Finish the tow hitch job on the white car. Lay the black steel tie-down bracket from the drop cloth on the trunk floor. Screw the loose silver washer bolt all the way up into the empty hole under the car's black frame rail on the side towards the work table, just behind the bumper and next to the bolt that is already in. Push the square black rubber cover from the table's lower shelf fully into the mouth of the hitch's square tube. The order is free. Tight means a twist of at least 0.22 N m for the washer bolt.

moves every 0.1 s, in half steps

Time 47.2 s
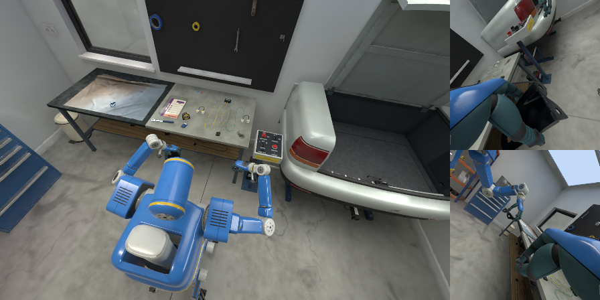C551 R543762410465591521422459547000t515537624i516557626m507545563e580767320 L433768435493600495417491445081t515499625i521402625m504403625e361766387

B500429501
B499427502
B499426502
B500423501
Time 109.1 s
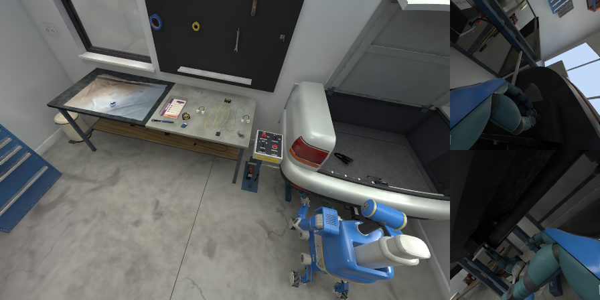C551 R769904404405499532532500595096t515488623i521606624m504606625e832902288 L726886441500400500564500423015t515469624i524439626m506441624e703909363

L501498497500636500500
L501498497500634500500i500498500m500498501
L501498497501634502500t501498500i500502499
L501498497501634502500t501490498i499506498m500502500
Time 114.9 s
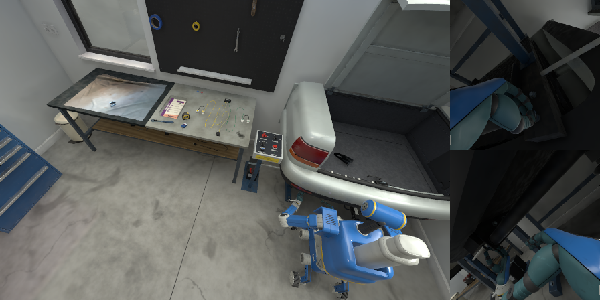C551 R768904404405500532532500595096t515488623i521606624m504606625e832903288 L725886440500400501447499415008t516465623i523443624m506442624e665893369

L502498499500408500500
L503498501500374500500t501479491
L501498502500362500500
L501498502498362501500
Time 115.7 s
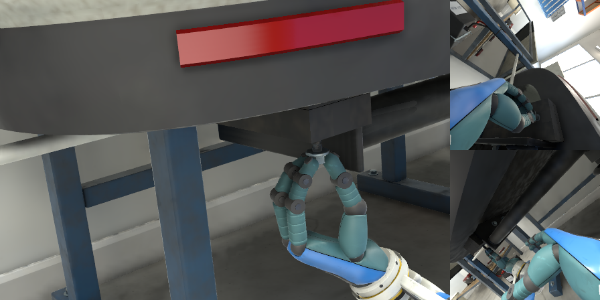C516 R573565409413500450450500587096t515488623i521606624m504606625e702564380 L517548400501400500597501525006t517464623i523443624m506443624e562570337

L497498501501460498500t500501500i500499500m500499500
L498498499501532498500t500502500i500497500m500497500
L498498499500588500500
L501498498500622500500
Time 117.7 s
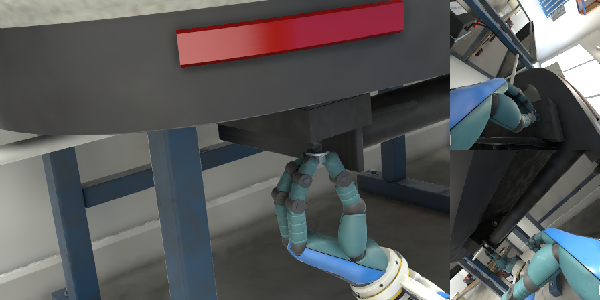C516 R573566409413500450450500587096t515488623i521606624m504606625e702564380 L517548400500400500597501525006t517464624i524443625m506445624e563570337

Lt498492498
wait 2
L498498499501498498500t498493498
Li499503500m500499500
Lt497494498i499502499
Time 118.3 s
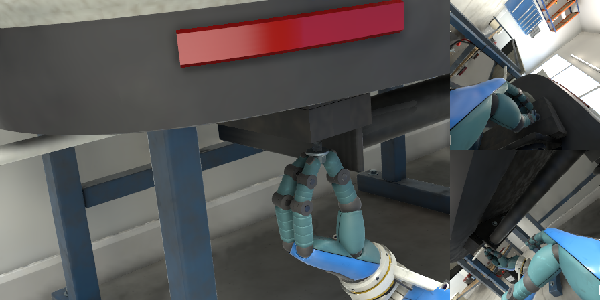C516 R573565409413500450450500587096t515488623i521606624m504606625e702564380 L517548400500400500591500542007t516465624i524442625m506444625e563569343

Lt497495498
Lt497496498i500501499
Lt498495498i500503499
Lt499490497i499505499m500502500
Lt500484495i498507498m500504498
Lt500483494i498508498m500505498
hold
Lt500487496i499506498m500503499
Lt499489496i499505498m500502499
Lt499492498i499503499m500501500
Lt499494498i499502499m500499500
Lt499495499m500499501
Lt499496499i500501500
hold
Lm500499500
Lt500497499
Lt500498499
hold
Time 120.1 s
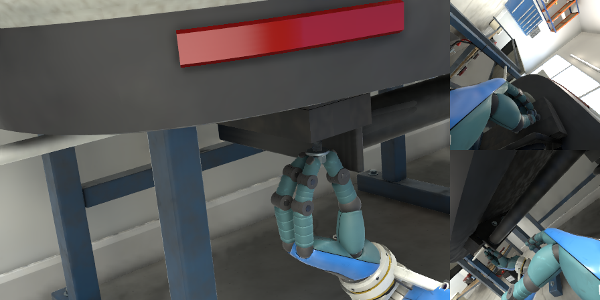C516 R573565409413500450450500587096t515488623i521606624m504606625e702564380 L517548400500400500591500542009t515466624i524442625m506443625e563569343

hold
Lt500494499i499502499m500501500
Lt500491498i499503499m500502499
Li499504499m500503499
L500496500501498498500t500496499i500502500m500501500
L499496497501496498500t500501500i500499500m500499500
L499496497501524498500t500503500i500497500m500497500e493504471
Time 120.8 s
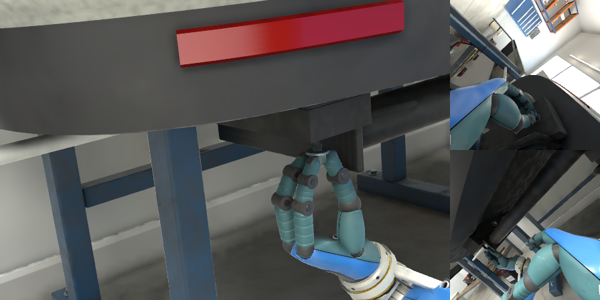C516 R573566409413500450450500587096t515488623i521606624m504606625e702564380 L517548400499400500590499543010t515467624i524442626m506443625e564569343

L499496497502572501500t500505500i500495500m500495500
L501496498502614501500
L503498499502632501500i500498500
L503498499500634500500t500499500i500499500m500497500
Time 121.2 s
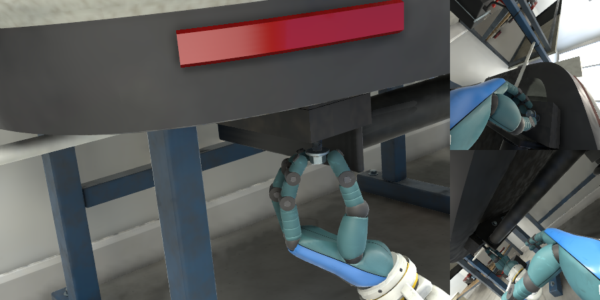C516 R573565409413500450450500587096t515488623i521606624m504606625e702564380 L517547400499400499597500474018t515471624i524437626m506438625e558570326

L503500499499634502500t500498500i500501500m500501500
L501498498499634502500t500496499i499502499
L501498498502634501500t501488497i499506498m500506498
L501496498500606500500t500495499i500502499m500501499
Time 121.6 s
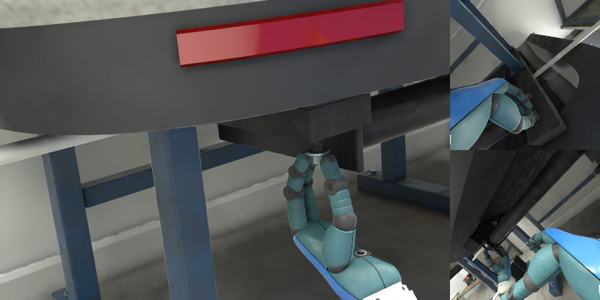C516 R572565409413500450450500587096t515488623i521606624m504606625e702564380 L517548400499400499542500409011t515466624i523441624m506440625e538559308

L499498497500560500500t501488497i499505499m500505498
L498496499500492500500t503480492i499509497m499510495
L499496502502428501500t504477491i498510497m499509496
L499496502500384500500t505477491i498510497m499508497
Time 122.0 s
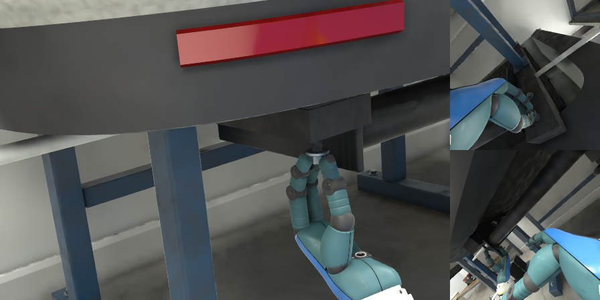C516 R573566409413500450450500587096t515488623i521606624m504606625e702564380 L518548400499400499552500415006t515464623i523441625m506444623e536558307

L497496501498366499500t504478491i498511496e615570567
L497498501498360499500i498512496
L496496500498360499500t502478491m500505498
L496496500501360498500t502480492i498511496m501504498
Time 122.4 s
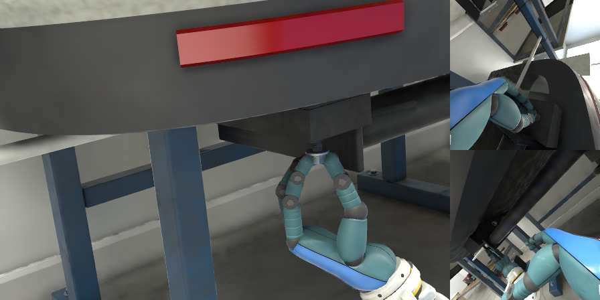C516 R573565409413500450450500587096t515488623i521606624m504606625e702564380 L517548400500400500599500484006t515464624i523442625m505445623e556569322

L496496498501362498500t501482493i499509496m500502499
L498498499502390496500t501491497i500504498m500501499
L499498497500434496500t500499500i500499500m499500500
L499498497501502498500t500502500i500497501m500498500
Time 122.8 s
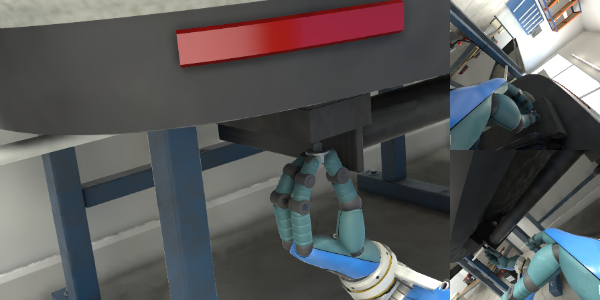C516 R573566409413500450450500587096t515488623i521606624m504606625e702564380 L517548400500400500591500542008t515466624i523441625m505445623e563569342

L499498497501566498500t500503499i499496500m500496500
L501498498503612499500t500501499i500497500
L503498497501630498500i500499500e443492366
L503498497500634500500
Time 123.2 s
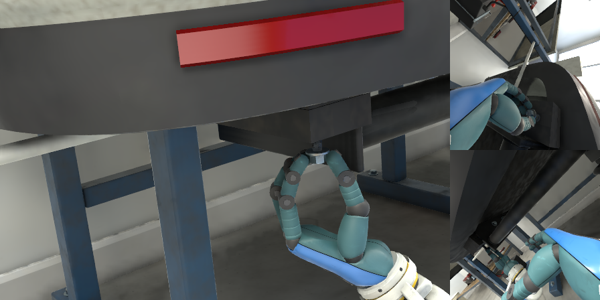C516 R573566409413500450450500587096t515488623i521606624m504606625e702564380 L517547400499400499597500474014t515468623i523438625m505441623e559570326

L503500497500634500500t501500501i501499501m500498502
L501500498502636501500t500498501i501503500m501500502
L501498498502634501500i501504500m501501502
L499496497500606500500t500499500i500501500m501499501
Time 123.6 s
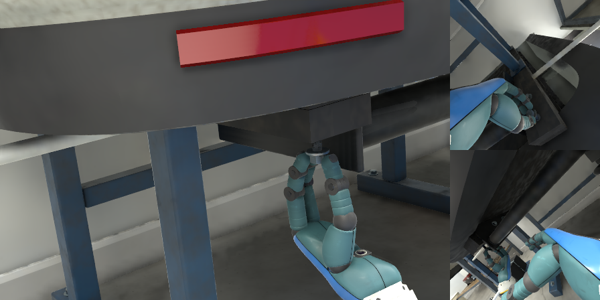C516 R572565409413500450450500587096t515488623i521606624m504606625e702564380 L517548400499400499543500410012t515468624i524441625m506440626e538559309

L499496497500562500500t501492498i499503499m500503499
L500496500500492500500t502482494i498507497m499508496
L500496500499428502500t502482494i498509497m499510496
L500496500500384500500t501486495i499505498m500508496
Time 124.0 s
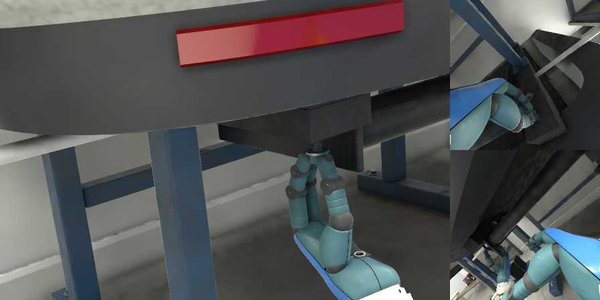C516 R572566409413500450450500587096t515488623i521606624m504606625e702564380 L517548400499400500553500415009t516464624i523442624m506440625e536558307

L499498502500368500500t501484494i499506498m500509496
L499498502500364500500
L500498500498366499500
L498498499499366497500t501481493i499507498m500510495
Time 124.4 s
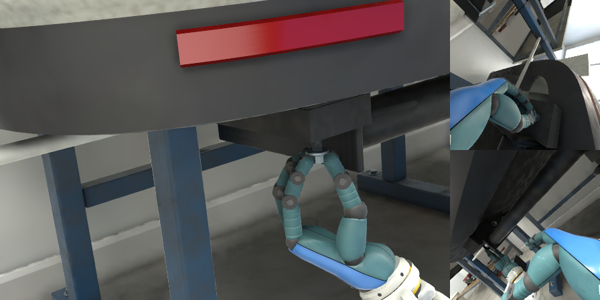C516 R573565409413500450450500587096t515488623i521606624m504606625e702564380 L517547400500400500599500485009t516465624i523443624m506440625e557569323

L498498499499364497500t501480492i499508497m500511495
L500498500501392498500t500490497i499504499m500505498
L500498500501438498500t500501500i500499500m499500500
L498498499500508500500t500503500i500497500m499498500
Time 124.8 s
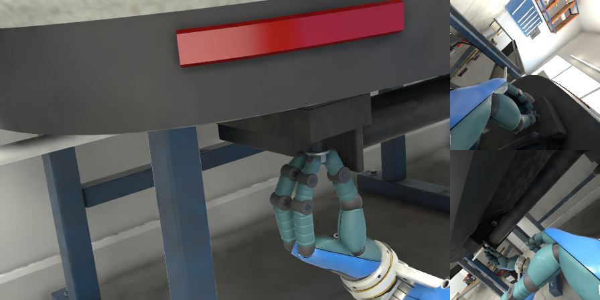C516 R573566409413500450450500587096t515488623i521606624m504606625e702564380 L517548400499400500590499543010t516466624i523442625m506440626e564570343

L498496499502572501500i500497500m500497500e479506424
L499496497501614503500
L503498499502632501500
L503498499502634501500
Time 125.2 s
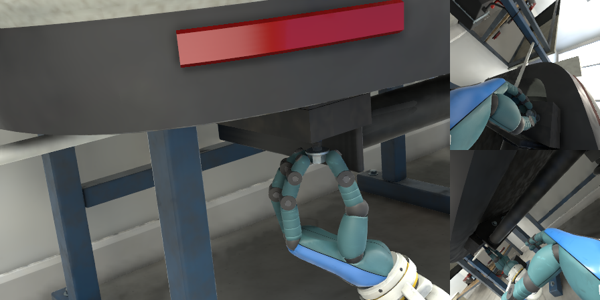C516 R573565409413500450450500587096t515488623i521606624m504606625e702564380 L517547400499400499597499475016t515469624i523439625m506437626e558570326

L503498499502638501500t500501501i500499501m500502500
L501498498501636503500t500498500i500499500m500502499
L501498498499636502500t501489497i500504499m500506498
L501498498499606502500t502479493i499510497m500510496
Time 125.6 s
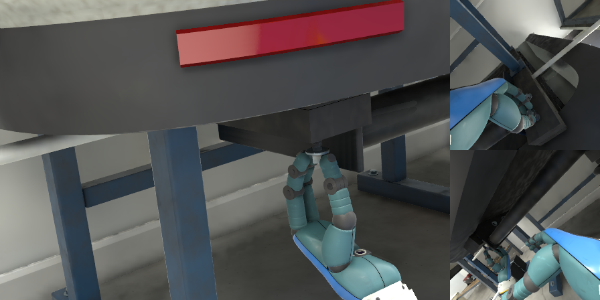C516 R572565409413500450450500587096t515488623i521606624m504606625e702564380 L517547400499400499543500410010t515465624i523441625m506440625e539560308

L501496498500562500500t500496499i500501500m500501500
L500498500500492500500t502488496i499503499m499506497
L499496502500428500500t504479492i498507497m499511495
L499496502500386500500t504478491i498509496m499512494
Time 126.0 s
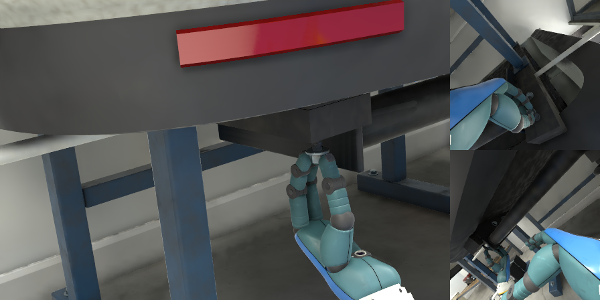C516 R573565409413500450450500587096t515488623i521606624m504606625e702564380 L518547400499400499553500415008t515464623i523442624m506440625e536558307

L497498501498368499500t503478491i499510496
L498498499498364499500m500511495
L498498499498364499500t503480493i499508498m500509496
L498498499500364500500t503477491i498509497m500511495e570522629
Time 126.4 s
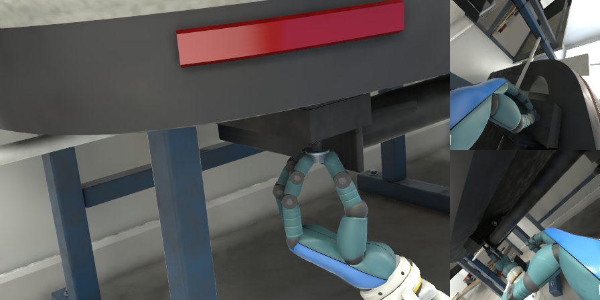C516 R573565409413500450450500587096t515488623i521606624m504606625e702564380 L517547400500400500599500486008t515464624i523442625m505441625e558570323

L498498499501366498500
L498498499501396498500t503478491
L500498500501444498500t502479491m500510495
Lt502480492m500503499
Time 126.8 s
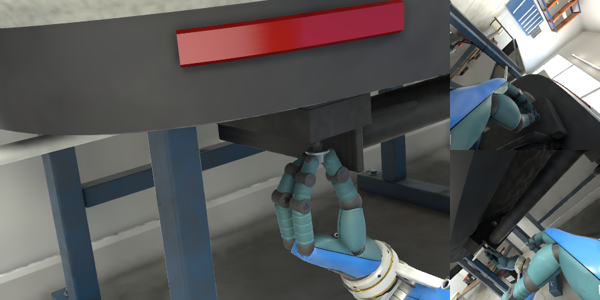C516 R573565409413500450450500587096t515488623i521606624m504606625e702564380 L517547400499400500591499542005t516464623i523441625m505446622e564570342

L499498497502498501500t502481493m501501500
Lt502482493
Lt501484494i499508497m500501499
Lt501485494m500501499
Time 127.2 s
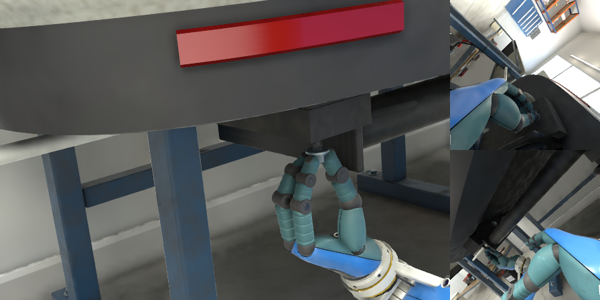C516 R573565409413500450450500587096t515488623i521606624m504606625e702564380 L517547400498400500590499543006t516464623i523441625m506445623e564570343

Lt501486495i499507497
Lm500501500
Lt501485494i499508497
Lt501491497i499505499
L498498495500498504500t500498500i500501500m500500499
L498498495500516504500t500502500i500498500m500498500
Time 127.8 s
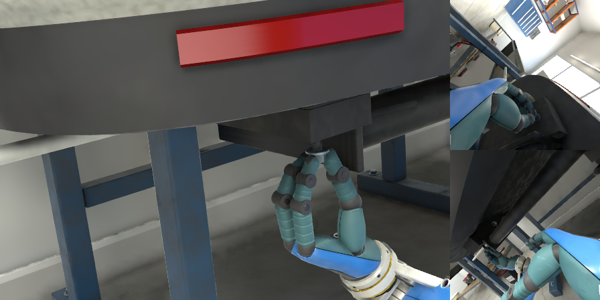C516 R573566409413500450450500587096t515488623i521606624m504606625e702564380 L517548400499400500590499543008t515465624i524441625m506445623e564570343

L498498495500560504500t500503500i500497500m500496500
L500496496501606503500
L502496496501630503500i500499500
L503498499499636502500i500501500
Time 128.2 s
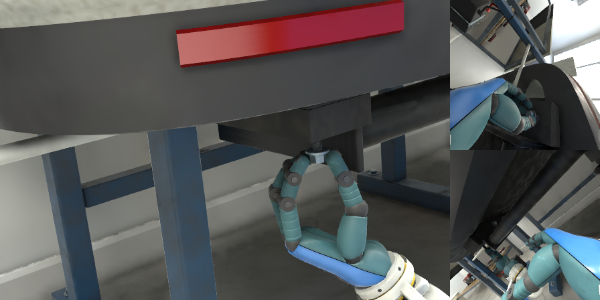C516 R573565409413500450450500587096t515488623i521606624m504606625e702564380 L517547400501400499598501481014t515468624i524438625m506441623e560570327

L503498499499638502500t501498499e397456384
L503498499499638502500t500496500i500503500m501501502
L501498498499636502500t500494499i500501500m500499501
L501498498497618501500t501486496i499505498m500503499
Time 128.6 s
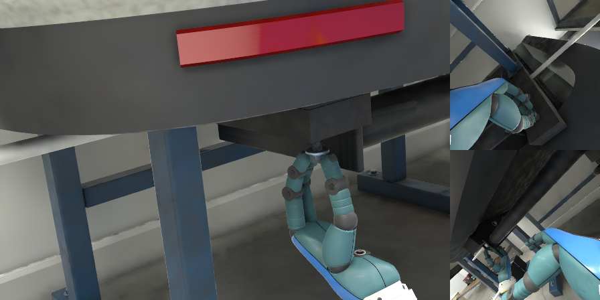C516 R572565409413500450450500587096t515488623i521606624m504606625e702564380 L517548400501400499547501412010t515466624i524440625m506441624e540560309

L499496497497574501500t503477491i498509497m499508496
L500496500499516502500i498508497
L499498502502448501500t503479492i498509497m500510496
L501498503502398501500
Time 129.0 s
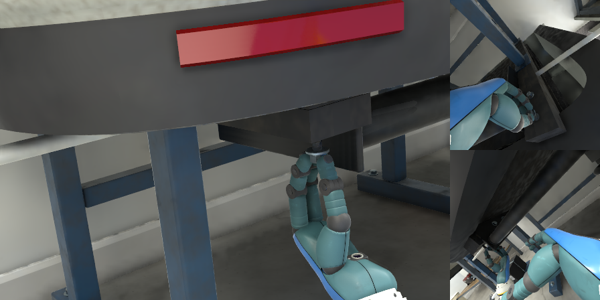C516 R572565408413500450450500587096t515488623i521606624m504606625e702564380 L517548399501400499547501412006t515463623i523442624m506442624e534557307

L499496502500372500500t503479491i499509497m500510496
L499496502500364500500
L497496501501362498500
L497496501501362498500t502479492i499507498m499508496
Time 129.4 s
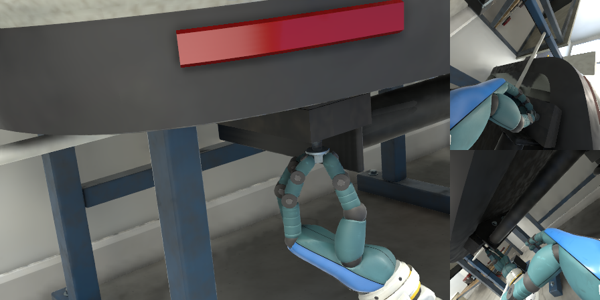C516 R573565409413500450450500587096t515488623i521606624m504606625e702564380 L517547400502400500597502477006t515464623i523444624m506442624e555569320

L498496499501362498500t502480492i499506498
L498498499501380498500t501488496i499503499m500504498
L498498499503422497500t500498499i500500499m501500500
L498498499503482499500t500501500i500498500m501498500
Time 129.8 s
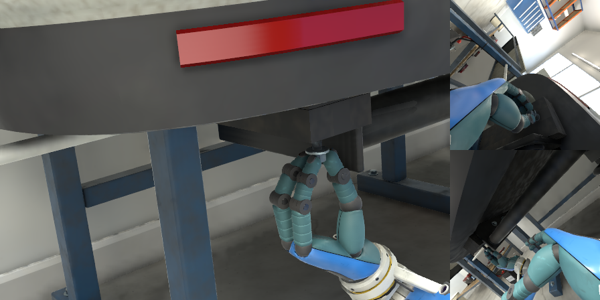C516 R573565409413500450450500587096t515488623i521606624m504606625e702564380 L517547400501400500591501541009t515466624i524443624m507442624e564570342

L499496497500550500500t500502500i500497500m500496500e485504446
L499496497500602500500
L501498498500628500500
L503498499500634500500
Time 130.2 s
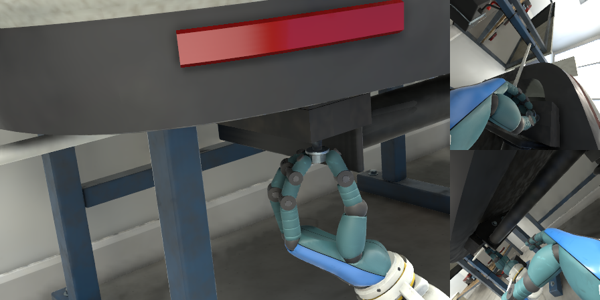C516 R573565409413499450450500587096t515488623i521606624m504606625e702564380 L517547400501400499598501479014t515468624i524440624m506439624e559570327

L503498499497634501500t500499499
L501498498497634501500t500501500i500501501m500502501
L501498498499634502500
L501498498499618502500t500502501m500500501
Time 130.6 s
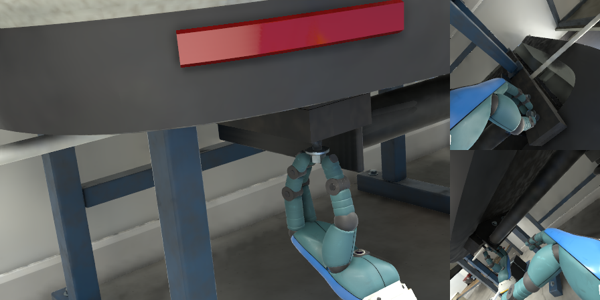C516 R572565409413500450450500587096t515488623i521606624m504606625e702564380 L517547400500400499547501412014t515469624i524441625m506439625e540560309

L501496498499574502500t501496499m500501499
L501496498500516500500t502487496i499504498m500505497
L500496500500448500500t502479492i498508496m499509495
L500496500500396500500t502478492i498509496m499511495
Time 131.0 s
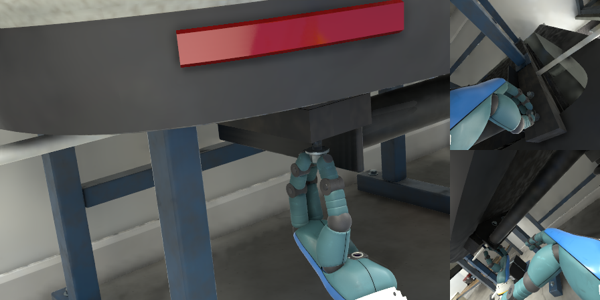C516 R573565409413500450450500587096t515488623i521606624m504606625e702564380 L517547400501400499547501411009t516464623i523442624m506439624e535557307

L500498500500370500500
L500498500501364498500i499510497
L498498499503364499500e598548608
L498498499503364499500
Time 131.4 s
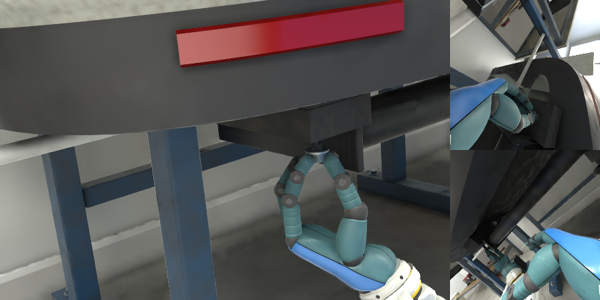C516 R573565409413500450450500587096t515488623i521606624m504606625e702564380 L517547400501400500598501479006t516464623i524442625m505443623e556569321

L497498501501366498500t502478491i498511496m500508497
L497498501501382498500t500487496i499506498m500504499
L498498499501424498500t499498499i500501500m500500499
L498498499500484500500t498502500i500498500m500497500
